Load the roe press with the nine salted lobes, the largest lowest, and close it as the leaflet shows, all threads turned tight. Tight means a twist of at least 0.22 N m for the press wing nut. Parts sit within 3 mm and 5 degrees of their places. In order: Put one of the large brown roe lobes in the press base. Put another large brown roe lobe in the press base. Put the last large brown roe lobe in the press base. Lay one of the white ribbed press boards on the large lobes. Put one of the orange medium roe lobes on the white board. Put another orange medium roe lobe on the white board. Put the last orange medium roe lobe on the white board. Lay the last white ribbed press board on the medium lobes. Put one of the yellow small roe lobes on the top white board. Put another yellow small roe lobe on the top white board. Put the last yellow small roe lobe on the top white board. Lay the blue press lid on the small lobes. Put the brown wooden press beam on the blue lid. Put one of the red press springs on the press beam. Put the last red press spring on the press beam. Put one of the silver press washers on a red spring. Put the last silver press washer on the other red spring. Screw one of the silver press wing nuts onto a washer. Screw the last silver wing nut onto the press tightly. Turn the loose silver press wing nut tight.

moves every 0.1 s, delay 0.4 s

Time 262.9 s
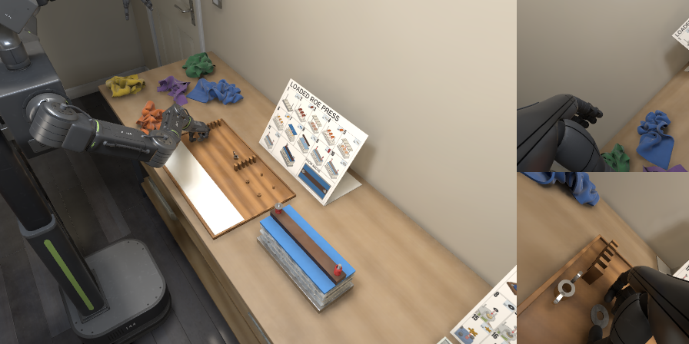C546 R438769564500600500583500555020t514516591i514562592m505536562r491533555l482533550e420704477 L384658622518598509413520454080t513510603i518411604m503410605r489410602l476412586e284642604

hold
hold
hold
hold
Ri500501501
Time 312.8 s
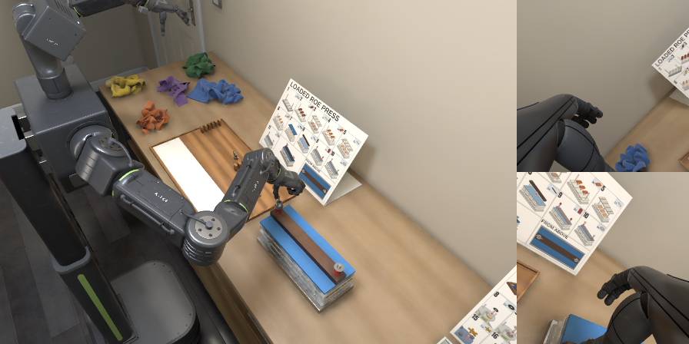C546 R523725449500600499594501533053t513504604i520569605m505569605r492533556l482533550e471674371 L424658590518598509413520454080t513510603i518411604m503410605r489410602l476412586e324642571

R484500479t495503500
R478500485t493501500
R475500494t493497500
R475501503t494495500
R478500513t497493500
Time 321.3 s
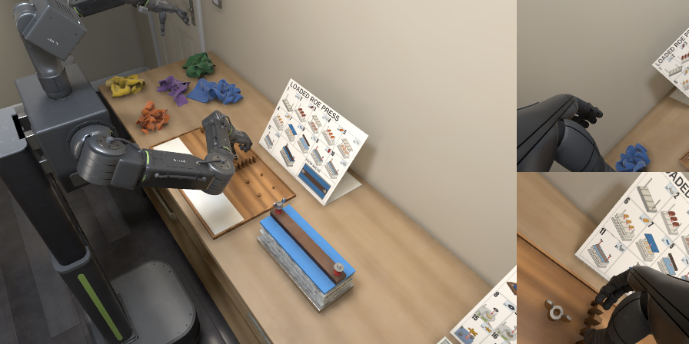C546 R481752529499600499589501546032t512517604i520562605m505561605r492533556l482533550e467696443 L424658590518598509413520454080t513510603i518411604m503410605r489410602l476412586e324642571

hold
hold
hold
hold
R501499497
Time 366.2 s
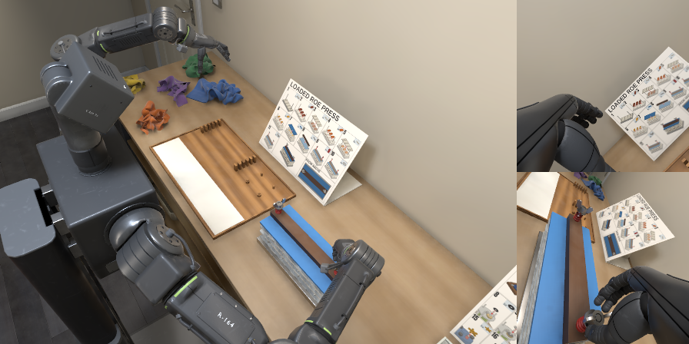C546 R554726387500600500501500600023t512521605i520557605m505557605r492534556l483533550e508682307 L464658526517598509413520454080t513510603i518411604m503410605r489410602l476412586e364641508

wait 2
R500499499500508500500
R501500498500515500500
R501500499500522500500
R501499499500524500500
R500499499500525500500
R501499499501525500500
R501500499501525500500
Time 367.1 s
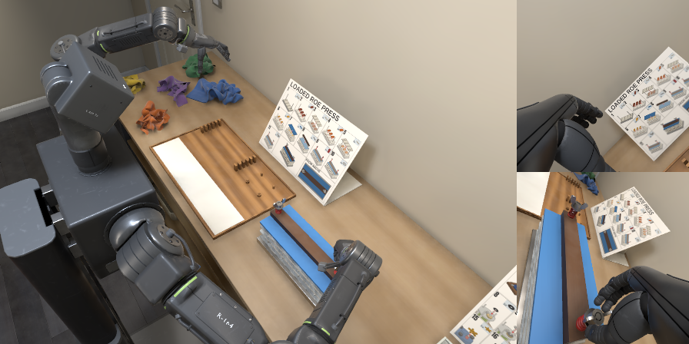C546 R554726387500600500510500600024t512521605i520557605m505558605r492534556l483533550e508681306 L464658526517598509413520454080t513510603i518411604m503410605r489410602l476412586e364641508

R502500499501525500500m499497499
R502500499500526500500
R502500499500526500500
R501500498500526499500
R501499498500525499500m499497500
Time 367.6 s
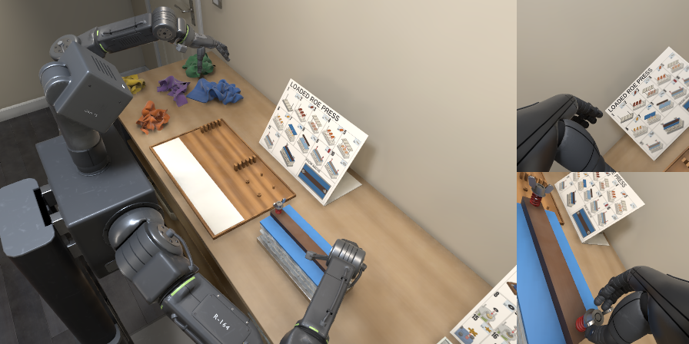C546 R554726388500600500542500591025t512521605i520557605m506559606r492534556l483533550e506679303 L464658526518598509413520454080t513510603i518411604m503410605r489410602l476412586e364641508

R501499498500525499500
R502499498500526500500m498497499
R502500498500526500500t501500499
R502500497500526500500
R501500497500526500500
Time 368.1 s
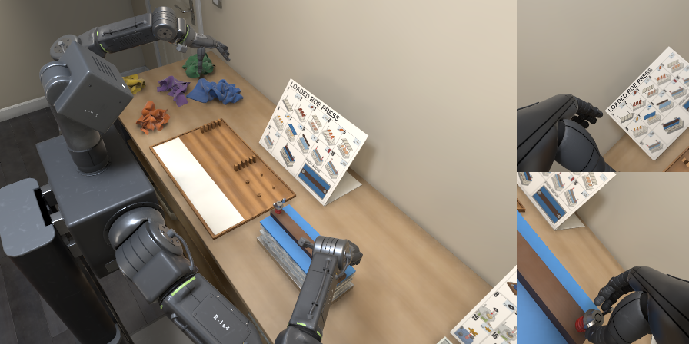C546 R554726388500600500570500571025t512521605i520557605m506558606r492534556l483533550e505680303 L464658526518598509413520454080t513510603i518411604m503410605r489410602l476412586e364641508

R501499497500526500500t501501500e505510513
R501499497500526500500e507507514
R501499498499525499500e511500515
R500499499499525500500e519480514
R500500499499525500500t502502500e526458514
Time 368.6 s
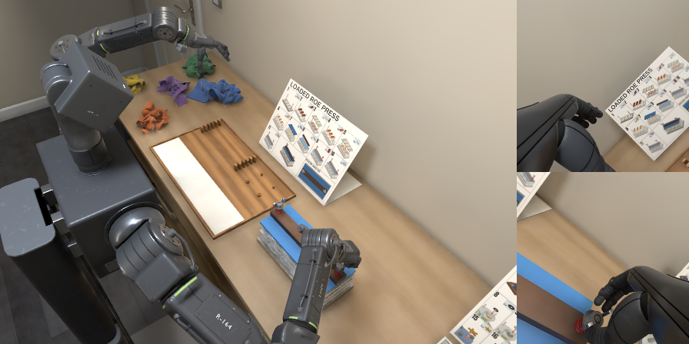C546 R555726388500600501590500543025t512520604i520557605m505558605r492534556l483533550e506685306 L464658526518598509413520454080t513510603i518411604m503410605r489410602l476412586e364641508

R500500498500526500500m500497499e530441517
R500500497500526500500e529435522
R501500496500526500500t505503500e526435528
R501499496499525500500t506503500e521443530
R502499495499519500500e514459524
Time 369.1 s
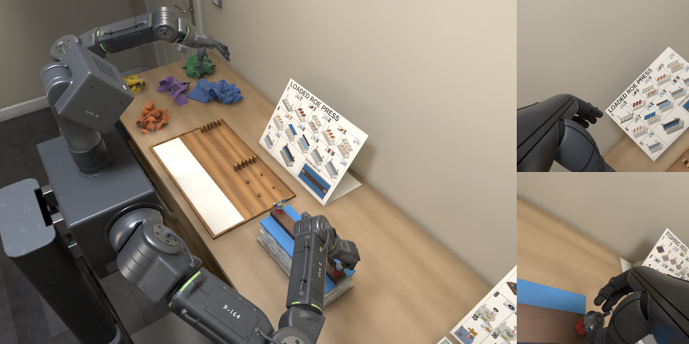C546 R555726389500600500599500511025t510520604i520557605m505558605r492534556l483533550e511681311 L464658526518598509413520454080t513510603i518411604m503410605r489410602l476412586e364642508

Rt506503500
Rt506504500
R500499497m499498500
hold
Rt505505499
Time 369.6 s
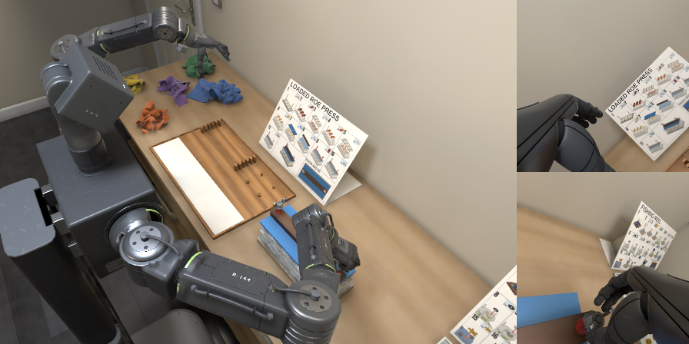C546 R555726388500600501598500480025t511520605i520557605m505557605r492534556l483533550e521658321 L464658526518598509413520454080t513510603i518411604m503410605r489410602l476412586e364641508

hold
R499500499500504500500t504506499e502495506 Le500499500
R499500499500510500500e505485516
R500500498500516500500t503506499e507477524
R500499498500520500500t503506499e507472529
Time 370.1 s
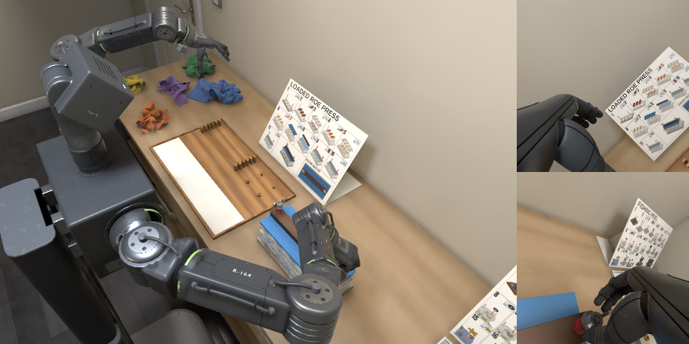C546 R555726388500600500597500477025t513519605i520557605m505557605r492534556l483533550e521656322 L464658526518598509413520454080t513510603i518411604m503410605r489410602l476412586e364642508

R501499498500522500500m500498499e506473531
R501499498500522500500t503506499e505477533
R501499498499522500500e504480533
R501499498499522500500m499498499e503483532
R501499498500522500500t504507499e502485531
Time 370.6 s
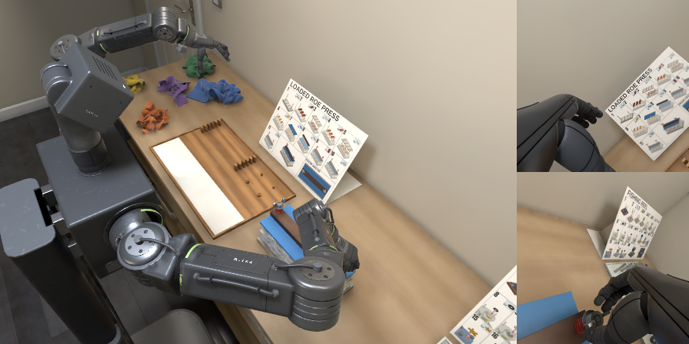C546 R555726388500600501592500462025t513520605i520557605m505558605r492534556l483533550e523650327 L464658526517598509413520454080t513510603i518411604m503410605r489410602l476412586e364641508

R501499498500522500500e501487529
R500499498500519500500
R500499498t505508498e500494515
hold
Rt506509498
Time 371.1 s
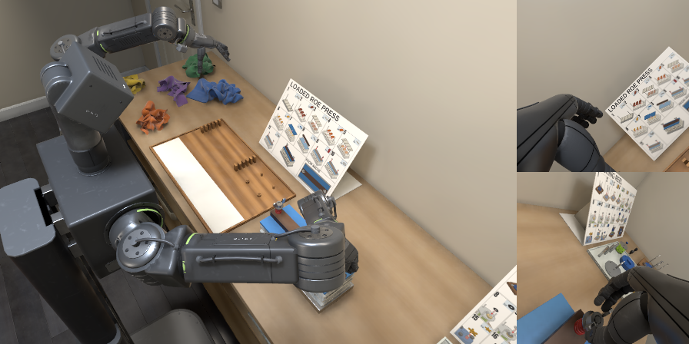C546 R556726388500600500577500436025t511520605i520557605m506558605r492534556l483533550e524642339 L464658526518598509413520454080t513510603i518411604m503410605r489410602l476412586e364641508

Rt507509498
hold
R500499498500502500500t508509498
R500499498500507500500t508510498e500499508
R500499498500514500500t509510498e499495515
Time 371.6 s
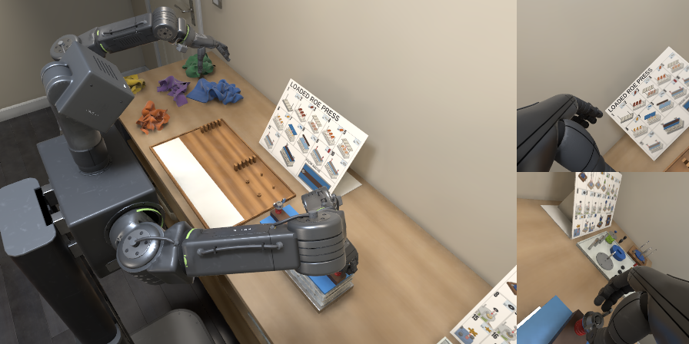C546 R556726388500600500568500427025t510520604i520557605m506558605r492534556l483533550e524639345 L464658526518598509413520454080t513510603i518411604m503410605r489410602l476412586e364641508

R500499498500519500500e499494520
R500500498500499500500t510511498m498497499e500500501
R499500498t512511498e501504494
Rt514511498m497496499
Rt514511498
Rm498495499
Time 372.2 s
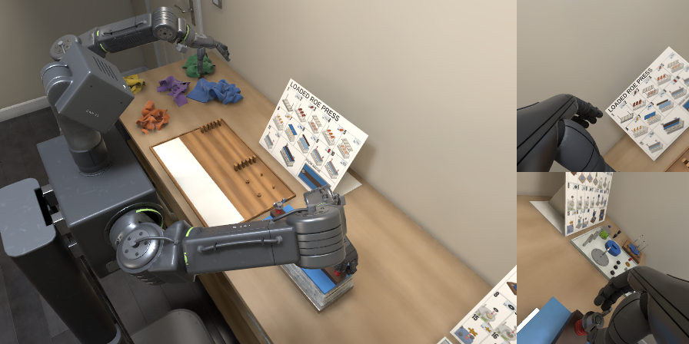C546 R556726388501600500560500420026t508520604i520557605m507559605r492534556l483533550e524638348 L464658526518598509413520454080t513510603i518411604m503410605r489410602l476412586e364642508

Rt513512498
R499499499500496500500t514512498m498495499
R498498499500488501500
R498497499501481501500t515512497
R499498499501477501500m498494498
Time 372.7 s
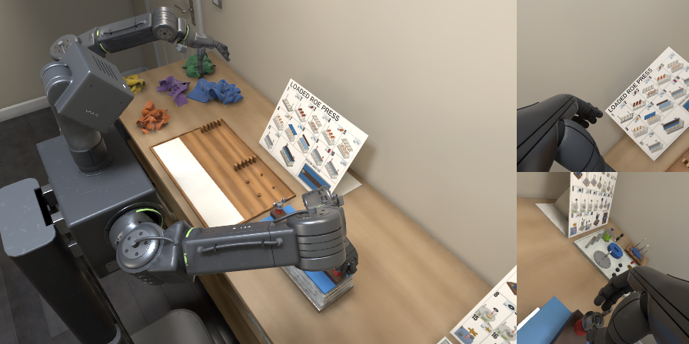C546 R556726388501600500565499424026t510520604i520557605m506559605r492534556l483533550e524638346 L464658526518598509413520454080t513510603i518411604m503410605r489410602l476412586e364641508

R499498499501476500500
R499498500500476500500m499494498e497495486
R499498500500481500500t509511496
R499498501500488500500t506510497
R500498501t504509497
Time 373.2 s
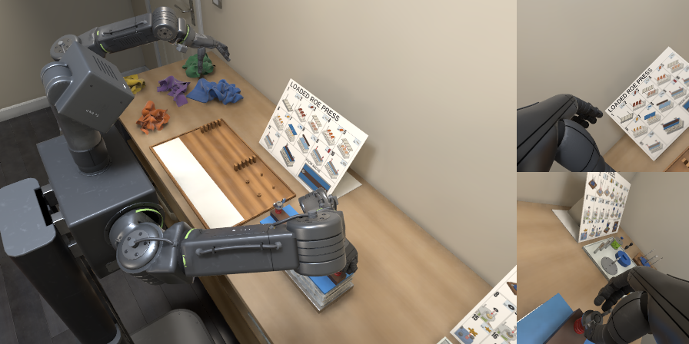C546 R555726388500600500577500436024t514521605i520557605m505559606r492534556l483533550e524638343 L464658526518598509413520454080t513510603i518411604m503410605r489410602l476412586e364641508

R500498501t503508497m500497498
Rt502507498
Rt501507498m500498499
R500494500500499500500t500507498
R499482501500496500500t500506499m500499500
